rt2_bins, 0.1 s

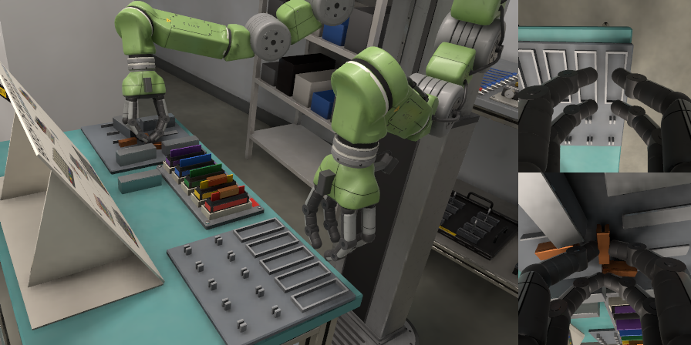R 528 -222 31, 5 35 -94, -99 14 0, 5, tips 19 -11 146, 18 10 146, -18 4 145, -18 -6 146. L 453 327 96, 0 0 -100, 2 100 0, 13, tips 19 14 146, 18 -15 146, -18 -15 146, -18 15 146. Base. Camera 890 718 542, -51 -70 -51, -84 54 10

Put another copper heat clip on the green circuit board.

0 128 129 136 128 128 128 255 128 128 128 128 128 128 128 128 128 128 128 128 128 128 128 128 128 128 229 128 128 128 128 128 128 128 128 128 128 128 128 128 128 128
